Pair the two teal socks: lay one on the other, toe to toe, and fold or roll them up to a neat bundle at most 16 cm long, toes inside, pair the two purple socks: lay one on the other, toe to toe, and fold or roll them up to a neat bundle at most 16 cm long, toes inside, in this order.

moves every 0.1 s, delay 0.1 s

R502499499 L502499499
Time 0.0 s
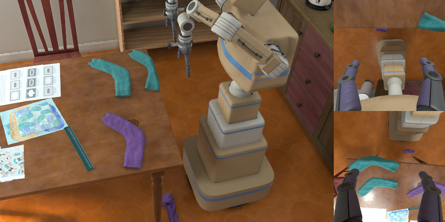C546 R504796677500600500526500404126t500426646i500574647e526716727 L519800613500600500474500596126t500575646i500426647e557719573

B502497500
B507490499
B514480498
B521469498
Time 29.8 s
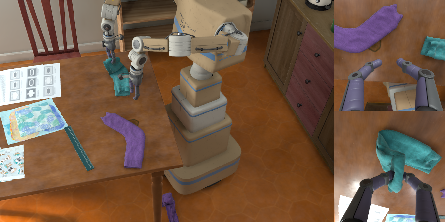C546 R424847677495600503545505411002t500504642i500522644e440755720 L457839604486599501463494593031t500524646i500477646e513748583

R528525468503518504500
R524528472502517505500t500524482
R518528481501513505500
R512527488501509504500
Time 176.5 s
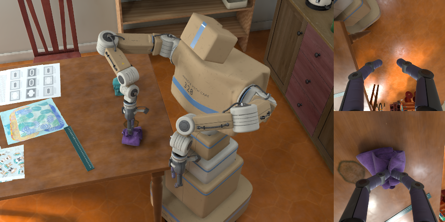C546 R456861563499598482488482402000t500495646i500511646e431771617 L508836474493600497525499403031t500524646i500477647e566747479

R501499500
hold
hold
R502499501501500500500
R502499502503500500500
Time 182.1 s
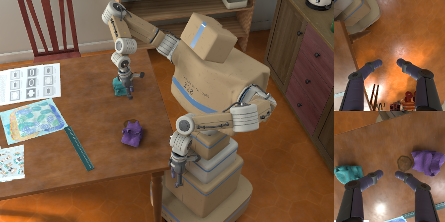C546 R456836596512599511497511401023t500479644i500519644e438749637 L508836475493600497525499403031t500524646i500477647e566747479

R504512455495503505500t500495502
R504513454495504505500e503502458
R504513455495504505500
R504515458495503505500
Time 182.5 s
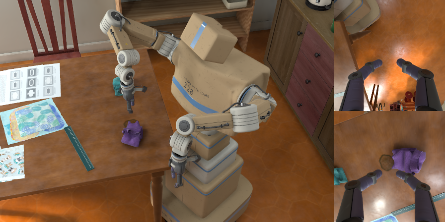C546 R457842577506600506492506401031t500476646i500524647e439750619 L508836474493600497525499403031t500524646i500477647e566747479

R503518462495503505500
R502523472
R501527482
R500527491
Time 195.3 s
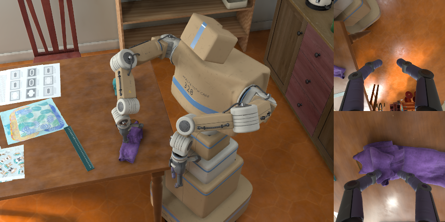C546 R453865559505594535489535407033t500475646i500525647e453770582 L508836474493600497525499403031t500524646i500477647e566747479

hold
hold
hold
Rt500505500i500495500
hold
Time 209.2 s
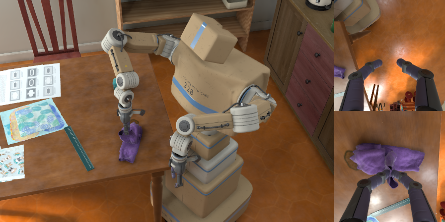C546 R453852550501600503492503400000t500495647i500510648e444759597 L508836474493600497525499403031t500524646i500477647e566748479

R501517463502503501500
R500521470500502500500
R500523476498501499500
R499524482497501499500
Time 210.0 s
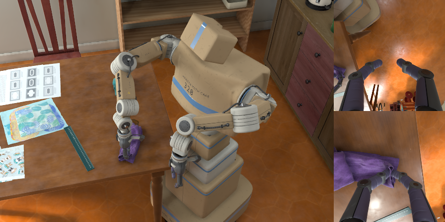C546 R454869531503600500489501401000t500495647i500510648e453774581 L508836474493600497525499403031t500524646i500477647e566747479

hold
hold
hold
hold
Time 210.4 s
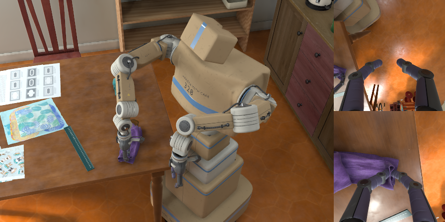C546 R453870530503600499489500401000t500495647i500510648e453775581 L508836474493600497525499403031t500524646i500477647e566747479

hold
hold
R500499502
hold
hold
R501498502
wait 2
Rt500534476i500454464
Rt500521485i500466477
Rt500494497i500496494
Rt500475499i500520499
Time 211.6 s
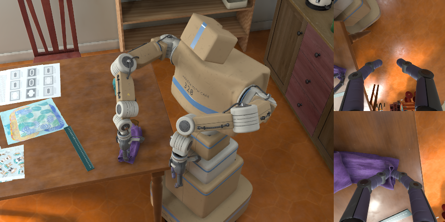C546 R453870530503600499489500401000t500494647i500510647e452775581 L508836474493600497525499403031t500524646i500477647e566747479

Rt500472500i500526500
Rt500477501i500525502
Rt500492500i500511500
hold
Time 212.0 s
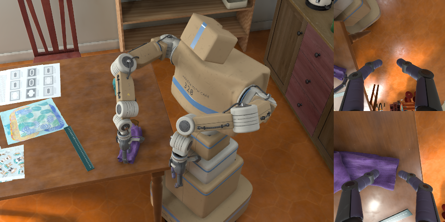C546 R453870530503600499489500401050t500466646i500532647e452775581 L508836474493600497525499403031t500524646i500477647e566747479

Rt500501500
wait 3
R500499501
R500499496498500498500
R499499490497501496500
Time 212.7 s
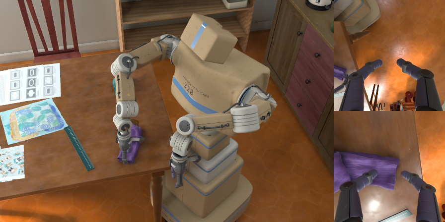C546 R453870529504600499489499401051t500466646i500533646e452775581 L508836474493600497525499403031t500524646i500477647e566747479

R498496486496501496500
R498491486495500498500
R499478494493500505500e496482508
R500468505492501511500
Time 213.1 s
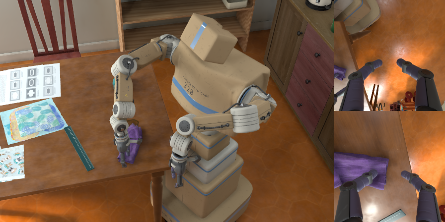C546 R452866524505600492488493401051t500466646i500533646e452774581 L508836474493600497525499403031t500524646i500477647e566747479

R501465520495501509500
R501470532501500503500
R501475541505500499500
R502478546507500498500
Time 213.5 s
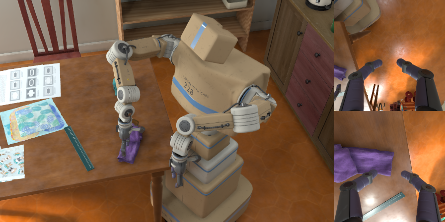C546 R452854535497599490488490401051t500466646i500533646e446762592 L508836474493600497525499403031t500524646i500477647e566748479

R502482548507500498500
R502485550507499498500
R503490551505495498500e488488533
R503494554503492498500
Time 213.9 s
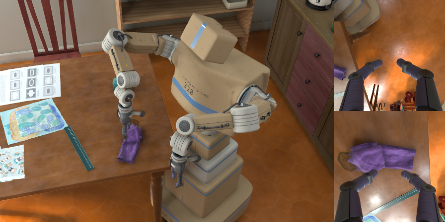C546 R453848555499600497491497400051t500466646i500533646e441756605 L508836474493600497525499403031t500524646i500477647e566747479

R502498554502491499500
R502501551503491499500
R502501540503492499500
R502500526502495499500
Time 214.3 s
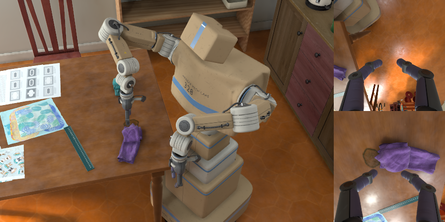C546 R453848575500600499503499400051t500466646i500533646e436755621 L508836474493600497525499403031t500524646i500477647e566747479

R502500513501497499500
hold
hold
hold
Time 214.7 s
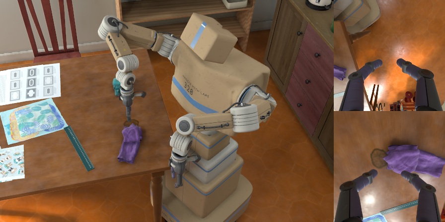C546 R454848578501600500506500400051t500466646i500533646e435756624 L508836474493600497525499403031t500524646i500477647e566747479

hold
hold
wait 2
R500501501498499499500
R499503502494496498500
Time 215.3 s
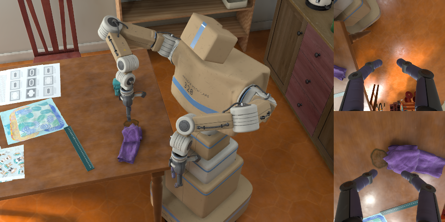C546 R453849578502600499506499400051t500466646i500533646e435756625 L508836474493600497525499403031t500524646i500477647e566747479

R498507505489492497500
R497510507485489495500
R496513508483488495500
R495513508482488495500
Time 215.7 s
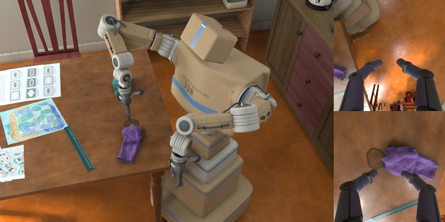C546 R452853579509598481519480404051t500466646i500533646e431765641 L508836474493600497525499403031t500524646i500477647e566747479

R496514507481488496500
R497514506481489497500
R498515504484491497500
R499515501488493498500
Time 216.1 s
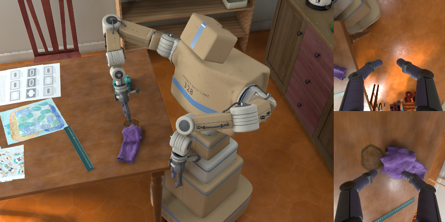C546 R450859581519589460531455416051t500466646i500533646e433778661 L508836475493600497525499403031t500524646i500477647e566747479

R501516498493496499500
R503517495496499500500
R504516495498500500500
R503513496498500500500
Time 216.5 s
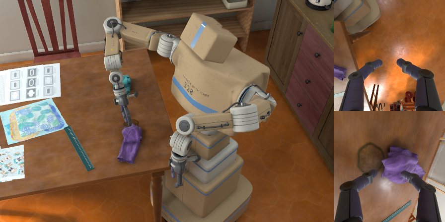C546 R451866580522586454533449421051t500466646i500533646e433783662 L508836474493600497525499403031t500524646i500477647e566748479

R503507498
hold
hold
hold
hold
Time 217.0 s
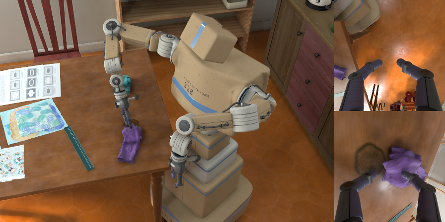C546 R451869579522585453533448421051t500466646i500533646e433784662 L508836474493600497525499403031t500524646i500477647e566747479

hold
R501498499
hold
R501498499
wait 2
R502500500t500510500i500490500
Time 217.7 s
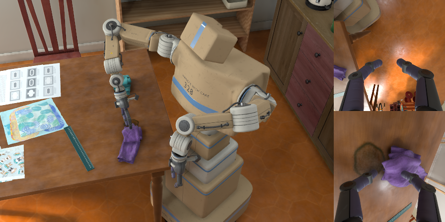C546 R451868579522585453533448421051t500466646i500533646e433784661 L508836474493600497525499403031t500524646i500477647e566747479

R502502500t500508498i500488498
R503502499t500504500i500497500
R503502498t500502500i500498500
R503501497t500513497i500483495
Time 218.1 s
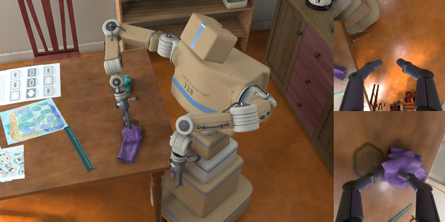C546 R452870578522585453533448421036t500473646i500526646e432785660 L508836474493600497525499403031t500524646i500477647e566747479

R502500497t500503501i500497501
R502500497t500509498i500487497
R502500497t500504500i500495500
R502500497t500504499i500496499
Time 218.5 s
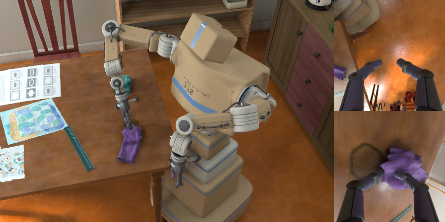C546 R452870577522585453533448421013t500484644i500513644e432785659 L508836474493600497525499403031t500524646i500477647e566747479

Rt500501501i500501501
hold
Rt500499501i500502502
hold
Ri500501501
hold
hold
Ri500501500
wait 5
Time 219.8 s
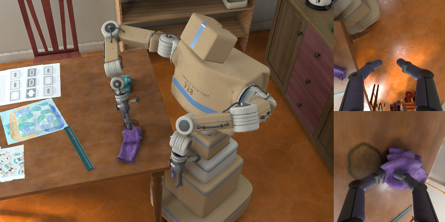C546 R452871576522585453533448421015t500484645i500515646e432785658 L508836474493600497525499403031t500524646i500477647e566747479

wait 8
R502498499t500502499i500497499
R502497498t500512496i500483493
R502497498t500522489i500469483
R502497498t500527484i500463474
R502497498t500524485i500467477
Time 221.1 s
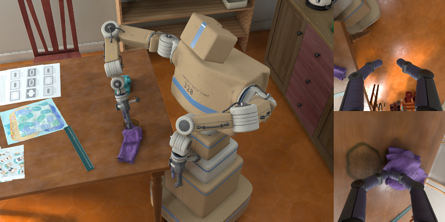C546 R453870576522585453533448421000t500491643i500506642e431785658 L508836474493600497525499403031t500524646i500477647e566747479

R502497498t500524486
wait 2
Ri500467477
hold
Rt500524485
R501495501502500501500i500466476
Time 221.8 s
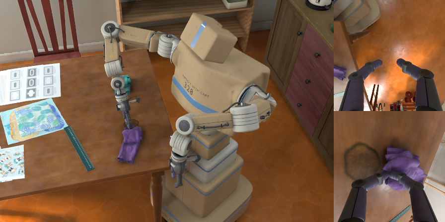C546 R453870575522585453533448421000t500492643i500506643e431784657 L508836474493600497525499403031t500524646i500477647e566747479

R500491503504500502500
R499485505507500503500
R499483506508500503500
R499484505508500503500
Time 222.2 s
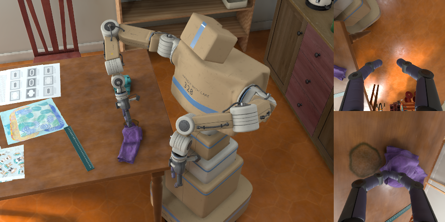C546 R452865577519590460535456417000t500492643i500506643e431780655 L508836474493600497525499403031t500524646i500477647e566747479

R500488504506500502500
R500492503
hold
hold
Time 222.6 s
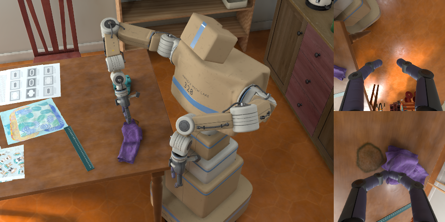C546 R451862578517592465536461415000t500492643i500506643e431777653 L508836474493600497525499403031t500524646i500477647e566747479

R502499500
R502500500
R502504502498500499500
R502510505496501498500
R502514509494502497500
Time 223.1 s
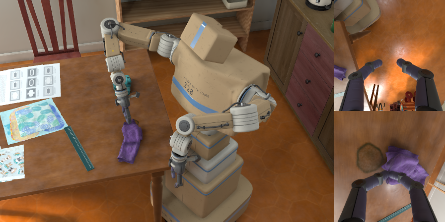C546 R452864579519591463535459416000t500492643i500506643e431780656 L508836474493600497525499403031t500524646i500477647e566747479

R502515512493502496500
R500511515495502497500
R497506517498502499500
R496502518
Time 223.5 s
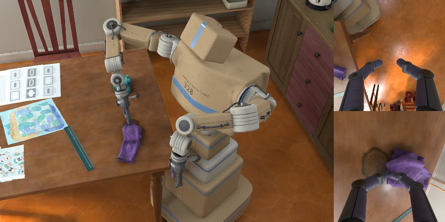C546 R452869584521587456531451418000t500492643i500506643e435785666 L508836475493600497525499403031t500524646i500477647e566747479

R496501519500501500500
R495500520500501499500
R495500520
R496500517500501500500
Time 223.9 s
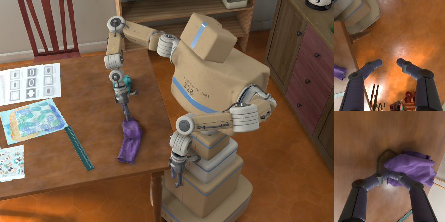C546 R449870592522587455529451418000t500492643i500506643e439787674 L508836474493600497525499403031t500524646i500477647e566748479

R497500514501501500500
R499499508
R500499503
hold
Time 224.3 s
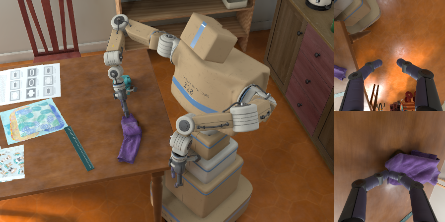C546 R448871597521587456528451417000t500492643i500506643e442788678 L508836474493600497525499403031t500524646i500477647e566748479

hold
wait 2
R502492497501501500500
R503486493502501501500
R505479489504501501500
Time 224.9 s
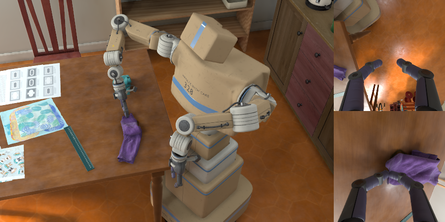C546 R448869596521587456528452417000t500492643i500506643e441787677 L508836475493600497525499403031t500524646i500477647e566748479

R507474486505502501500
R507472483506502501500
R508474481506502502500
R509475479508501503500
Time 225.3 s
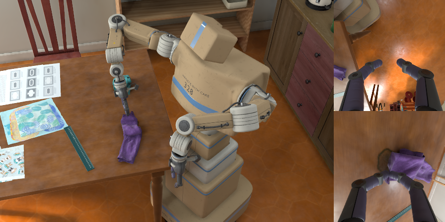C546 R450860590518591462526458413000t500492643i500506643e435781667 L508836474493600497525499403031t500524646i500477647e566748479

R510478477509501503500
R511480475510501503500
R512483473510502504500
R512484473510502504500
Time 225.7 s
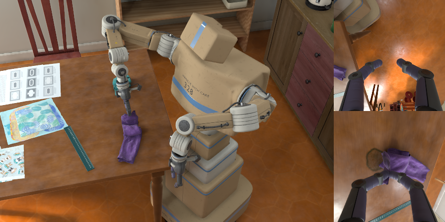C546 R453852581513596474526471408000t500492643i500506643e430770646 L508836474493600497525499403031t500524646i500477647e566747479

R512484473509501504500
R510487479508501503500
R508490485505501503500t500525485
R505494492503500502500
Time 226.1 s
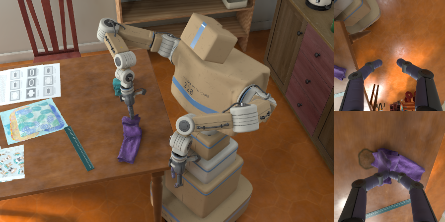C546 R457846571508599486526485405000t500492643i500506643e432762627 L508836474493600497525499403031t500524646i500477647e566747479

hold
hold
hold
hold
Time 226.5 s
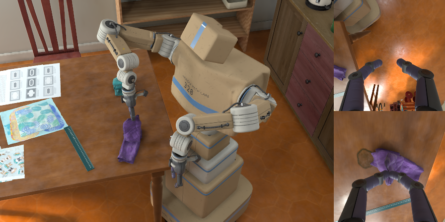C546 R458845570506599488526486404000t500492643i500506643e433761625 L508836474493600497525499403031t500524646i500477647e566747479

hold
R501500501
hold
hold
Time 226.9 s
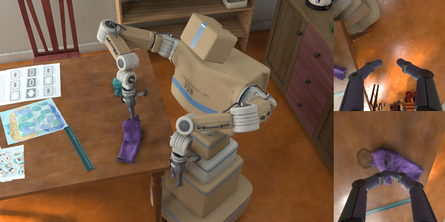C546 R458846570506599488526486404000t500492643i500506643e433762625 L508836474493600497525499403031t500524646i500477647e566747479

hold
Ri500465475
hold
R499499499501502500500
R495500496502505500500
R490502491503511500500
R484504484505517501500
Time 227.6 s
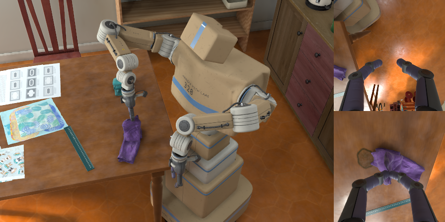C546 R456846569506599489521488403000t500492643i500506643e433762623 L508836474493600497525499403031t500524646i500477647e566747479

R479505479506521502500e506500471
R477506477506522502500e509499468
R477509477506523502500e511498467
R477512476505523502500e512503464
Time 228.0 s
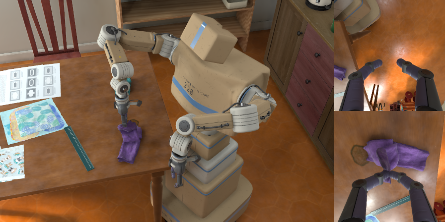C546 R447849560503600497492497400000t500492643i500506643e436762611 L508836474493600497525499403031t500524646i500477647e566747479

R478516476505521501500e511511465
R478521475504519499500t500525485e511520464
R480524476504517498500
R481526477503517497500
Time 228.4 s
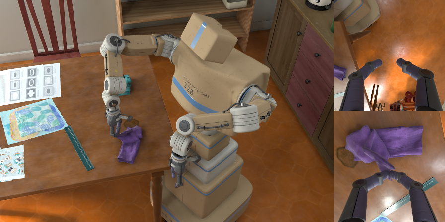C546 R438857550504600504464505407000t500495642i500504642e441768596 L508836474493600497525499403031t500524646i500477647e566747479

R485525481502515499500
R491519489500509500500t500497504i500502504
R497510496500504501500
Rt500500503i500501503
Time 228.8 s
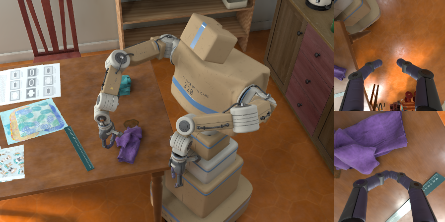C546 R433866543507600506448509415000t500492645i500506645e446777587 L508836474493600497525499403031t500524646i500477647e566747479

Rt500502499i500498499
R501499501500500500500t500516492i500478488
Rt500526484i500464475
Rt500524486i500466477
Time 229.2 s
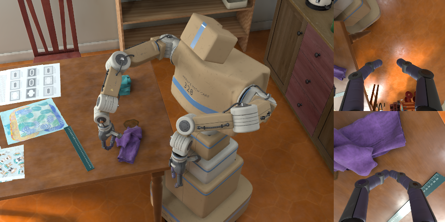C546 R432867543506600506447509415000t500494645i500505646e446777587 L508836474493600497525499403031t500524646i500477647e566747479

R501498502t500516490i500475485
R501496503499500501500t500512492i500480488
R500489504497498503500t500501497i500494495
R500479506494496505500t500484500i500514500
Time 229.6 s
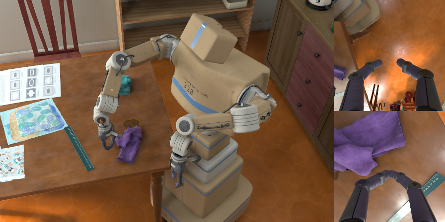C546 R432866543505600505448507415000t500493645i500504645e444775589 L508836474493600497525499403031t500524646i500477647e566747479

R501469512490493507500t500476501i500527502
R504464520490490508500i500525503
R510468531496484504500t500489501
R516476539503480500500t500497500i500505500
